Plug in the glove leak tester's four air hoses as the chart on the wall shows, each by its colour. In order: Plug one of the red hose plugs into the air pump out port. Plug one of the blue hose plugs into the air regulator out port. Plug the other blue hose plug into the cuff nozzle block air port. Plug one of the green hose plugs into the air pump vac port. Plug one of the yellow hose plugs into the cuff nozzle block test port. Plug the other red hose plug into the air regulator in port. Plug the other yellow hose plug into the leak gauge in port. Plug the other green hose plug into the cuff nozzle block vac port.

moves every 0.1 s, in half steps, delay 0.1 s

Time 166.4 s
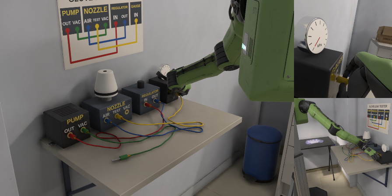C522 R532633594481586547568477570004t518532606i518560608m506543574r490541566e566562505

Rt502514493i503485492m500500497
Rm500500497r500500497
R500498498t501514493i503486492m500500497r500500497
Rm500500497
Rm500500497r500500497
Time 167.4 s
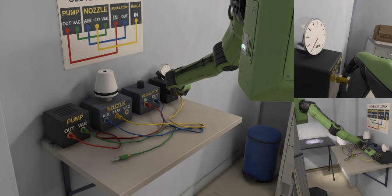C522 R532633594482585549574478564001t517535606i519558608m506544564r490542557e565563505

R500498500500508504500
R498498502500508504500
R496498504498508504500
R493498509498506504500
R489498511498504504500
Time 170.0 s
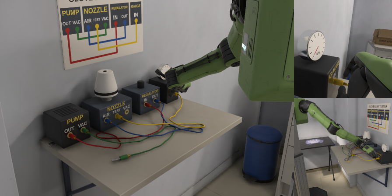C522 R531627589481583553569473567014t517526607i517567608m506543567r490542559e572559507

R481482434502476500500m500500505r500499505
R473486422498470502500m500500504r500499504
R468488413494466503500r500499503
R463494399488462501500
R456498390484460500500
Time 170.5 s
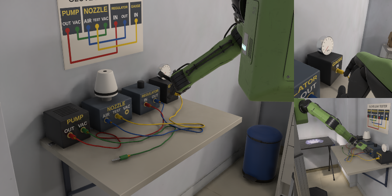C522 R525622569468583546551474582015t517526607i517568608m506544574r490541566e582546512

R451502385480460498500
R449504385478460498500
R449508385477460496500
R449510383479460494500
R449510383481460494500
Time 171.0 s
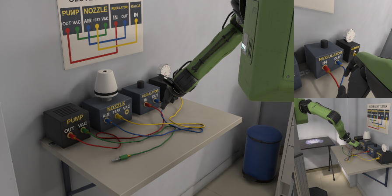C522 R512623539459589518518489598015t517526607i517568608m506544574r490540566e582535516

R447510385481460496500
R448512387484458498500
R447514385486458500500
R447514385488456501500
R449516385490458503500
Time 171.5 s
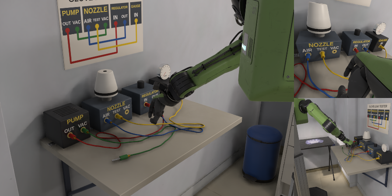C522 R499626509460591490483503598015t517526607i517568608m506544574r490540566e588551508

R452518391494460505500
R455520398496464504500
R463522416496470504500
R470524431496478504500
R481524452498486502500
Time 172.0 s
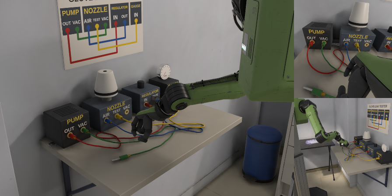C522 R487631482463589474452506587015t517526607i517568608m506544574r490540566e590577484

R489522469498494500500
R496514484
R499506494
R502502498500500500500
hold
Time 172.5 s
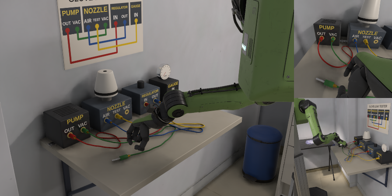C522 R485634477464589471449507586015t517526607i517568608m506544574r490540566e589581478

R498502498
R485508490
R472518479498498498500
R465528476
R469534477498498498500
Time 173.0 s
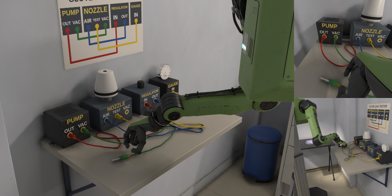C522 R481638474465589470449508585015t517526607i517568608m506544574r490540566e585586472

R480530486498498498500
R491522493
R498512498
hold
R500504500
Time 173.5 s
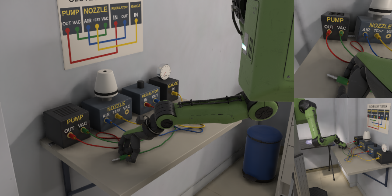C522 R478642472465588469448509585014t517526607i517568607m506544574r490540566e582589468

Ri500500501
Rt500504500i500497501
Rt501505500i501496501
Ri501496501
Ri500495501
Rt500502500i500496501
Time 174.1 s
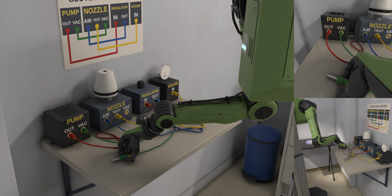C522 R478642472466589469448509585007t518531607i518563607m506544574r490540566e582589468

Ri500495500
Rt500503500i501495500
Rt500501499i500498499
Rt501506496i501495497m500500498r500500498
Rt501510494i501492495m500500497r500500497
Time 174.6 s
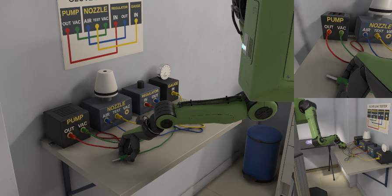C522 R478643472466589469448510585004t518532606i519558607m506544573r490540565e581589467

Rt501507496i501494497m500500497r500500497
Rt500502499i500497499m500500497r500500497
Rt500503499m500500497r500500497
Rt500504498i501495498m500500497r500500497
Rt500505497i501494497m500500497r500501497
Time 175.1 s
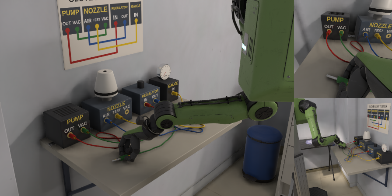C522 R478643472466589469448510585003t518534606i518558607m507544568r490541560e582589467

R500498500t501507496i502492496m500500497r500501497
R502480504500504500500t501508496i502491496m500500497r500501497
R503458510498510500500t501507496i501492496m500500497r500501498
R507444525496522498500t500503498i500496498m500501498
R510444541496534496500t500502499i500497499m500501498r500501499
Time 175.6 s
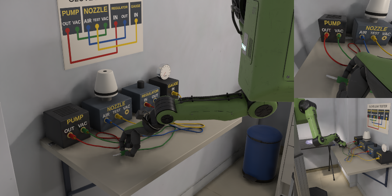C522 R478637474464588470452510587002t518534606i518558607m507544564r490542556e582588470

R516454557495542494500i501496498
R519466566496546496500t500504498i501495497
R520480572498548496500t500505497i501493496
R520488574500548496500t500506496i501492496
R520494574502548496500t501505497i501494497
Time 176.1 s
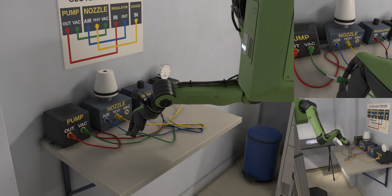C522 R483628490458589482489515598003t518534606i518558607m507545562r490543556e581582482

R520498576502548498500t501504498i501495498
R520500576504548498500t500502499i500497499
R518502574504548498500
R516504575504548498500i501496498
R512504575506548497500
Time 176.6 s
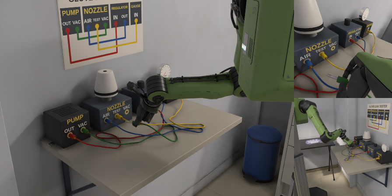C522 R487629509456590502531513594003t518534606i518559608m507545562r490543556e576579488

R506506578506548497500
R502508576504548498500
R495512569502544498500
R489514562500536498500t500504498i501494497
R485514548500522500500t500505497i501493496
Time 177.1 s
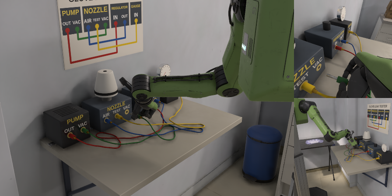C522 R488632530463590522568510573003t518534606i519559607m507545562r490543556e560579489

R485510532500510500500t500506497i501492496
R492504515t501507496i502492495
R496500504500500500500t500504498i501495498
Rt500502499i500497499
hold
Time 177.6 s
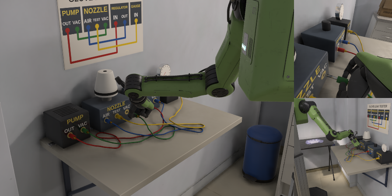C522 R485633534464591523571511569003t518534606i518559607m507545562r490543556e556579489

Ri501496498
R498502502
R496502502
R494502503500500502500
R492502505
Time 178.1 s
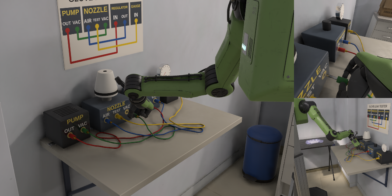C522 R485634535464590523571511570003t518534606i519559607m507545562r490543556e555579489

R493500507
R493498507500500500500
R494498505
R494500505t501503498i501495497
Rt501504498i501494497
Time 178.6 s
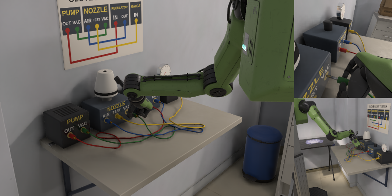C522 R484634536464590523571511569003t517534606i519559607m507545562r490543556e554579489

Rt501506497i501493496
Rt502507496i501491495
R498500500t502508496
R502500496
R505500493t502510496i502489495
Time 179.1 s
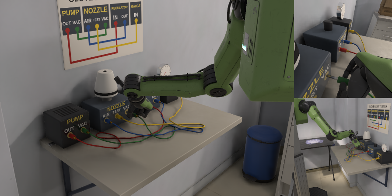C522 R484634536463590523571511569003t518534605i518558607m507545562r490543556e554579489

R509500491t501508497i502491496
R507498491t500504499i501494498
Rt500503499i501495498
hold
hold
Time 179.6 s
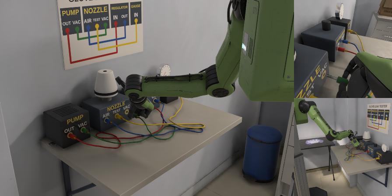C522 R485634534463590523571511570003t518533607i519558608m507545562r490543556e556579489

hold
R498496500
R494492501
R492492503
R493496507
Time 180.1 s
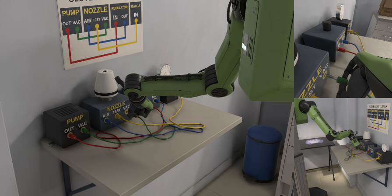C522 R484633535464590523571511570003t518533607i519558608m507545562r490543556e555579489

R493500509
R493500507
hold
R498498500
hold
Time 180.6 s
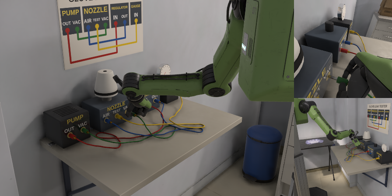C522 R483633536464590523571511569003t518533607i519558608m507545562r490543556e553579489

hold
R500502504502498504500
R499504506503496506500t501507496i501492496m500500501
R495502509501500506500t501510495i502490495
R491500509500506502500
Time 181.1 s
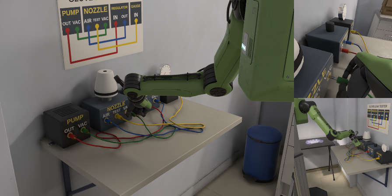C522 R483633537461589523570512571003t518533606i518558608m507545563r490543556e554578490

R489498507498508502500t501511495i502490495
R487498507498508502500t502513494i502487493
R485498512498508500500t503515492i502485491
R485500512498506500500t504517491i504483490
R491500507498504500500t504519489i504482488
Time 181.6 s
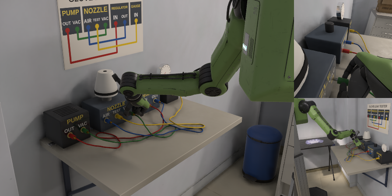C522 R480633539462589524575514565002t516534606i518558608m507545563r490543556e549578489

Rt505521487i505480486
R495500507t505522487i505479485
hold
hold
R489500509498506500500
R485500514496510500500
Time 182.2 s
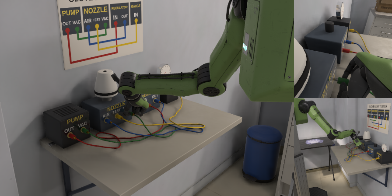C522 R480633539462589525575514564002t516534606i518558608m507545563r490543556e548578489

R482500516496510500500
R482500518498508502500
R480498520
R482500518t505522486
R485500514500496500500
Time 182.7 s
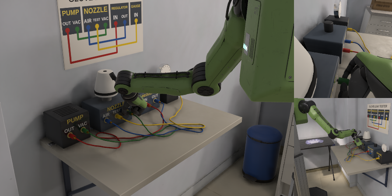C522 R478633541463589526579516559002t515534606i518558608m507545563r490543556e544577488

R487498511500492500500
R487500513502490502500
R489500511502490502500
R494500505502490500500
R500500500502490500500
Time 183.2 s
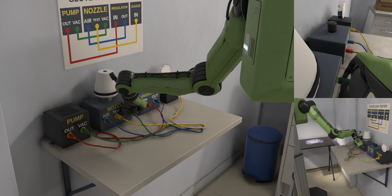C522 R478633541461589524576516564002t514535606i518558608m507545563r490543556e545577489

R502500498502494500500
hold
hold
R500498498t503516491i503485490
Rt501506497i501494497
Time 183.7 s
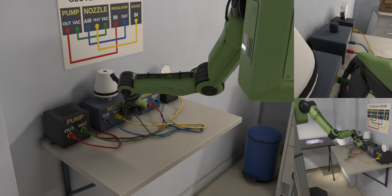C522 R478633541460589524573515567002t516535606i518558608m507545563r490543556e548578489

R502498496t500499500i500501500
R504492496t499498500i499502500
R509474493504500498500t500496500i500503500
R519454488508500497500t500496500i500503499
R530436477510502497500t500490501i499512499m500499505r500498504
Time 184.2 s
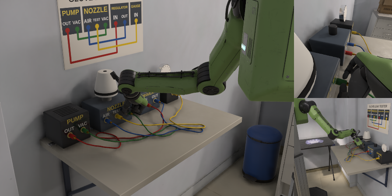C522 R480628540461589526573512567008t516530606i518562608m507545563r490543556e551577491

R541430467512502497500t499487501i498516499m500498507r500497506
R550434456512502497500i498512500m500499507r500498507
R555444450512500497500t500494499m500500506r500500506
R555454448510500499500r500500504
R549464450506500499500
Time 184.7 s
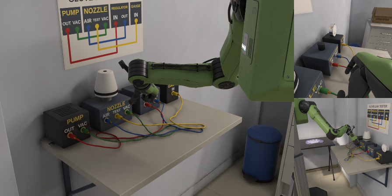C522 R491614530463586535574504568028t515517607i516577608m507543573r490540564e562574495

R538474462504502498500r500500501
R525482473m500500501
R513490487
R506498495500500500500
R500500500
